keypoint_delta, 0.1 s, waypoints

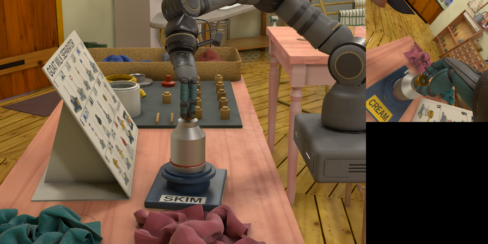R 9 349 1155, -1 100 1, 2 1 -100, 28, tips 12 17 104, 18 57 105, 3 58 105. Base. Camera 1343, 0 31 95, 100 0 0

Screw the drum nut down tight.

R497502501532501465476500528t502512498i499496499m500498499 B500500500
